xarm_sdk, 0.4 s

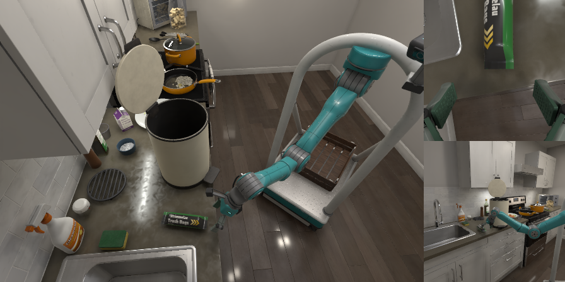R 1126 -158 985, 43 -32 -84, -80 -57 -19, 96. Camera 1394 73 1831, -50 -44 -74, -65 76 -1
arm.set_servo_cartesian([1126.3, -157.9, 984.8, -167.2, -30.0, -61.1])
arm.set_gripper_position(850)

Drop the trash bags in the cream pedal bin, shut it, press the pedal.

arm.set_servo_cartesian([1153.5, -210.1, 1011.6, -169.6, -35.4, -63.1])
